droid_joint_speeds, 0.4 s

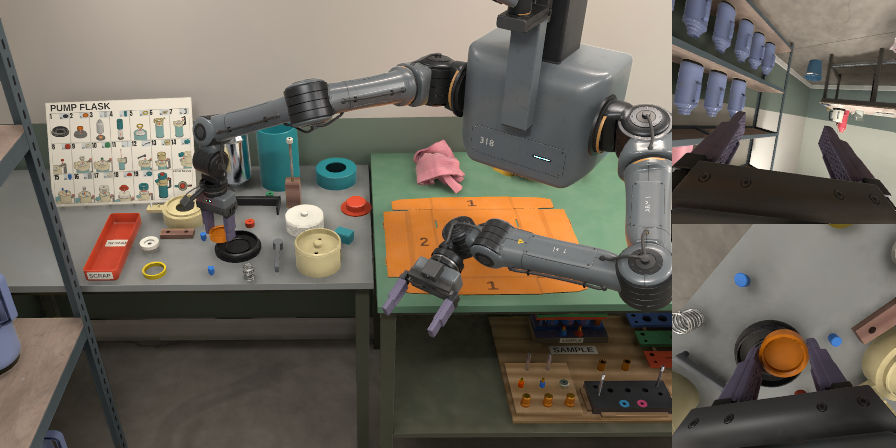R joints 98 18 118 71 63 16 -8, 439 -628 806, 1 0 -100, 13 -99 0, 57. L joints 70 28 -96 117 -12 -90 108, 537 20 925, 92 0 -39, 0 100 0, 94. Torso joints 335. Base. Camera 1435 575 1876, -64 -52 -57, -62 79 -3

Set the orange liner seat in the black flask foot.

[-0.03, -0.18, -0.04, 0.41, -0.02, -0.23, -0.19, 0.41, 0.00, 0.00, 0.01, 0.00, 0.00, 0.00, 0.00, 0.00, -0.001, 0.000, 0.000, 0.000]
